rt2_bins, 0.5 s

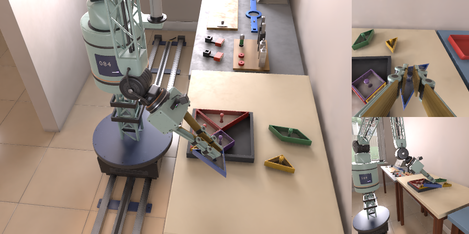R 647 527 129, 14 74 -66, 98 -19 0, 14. Camera 1414 556 1015, -71 -14 -69, -16 99 -4

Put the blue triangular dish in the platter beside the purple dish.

0 108 145 128 128 128 55 255
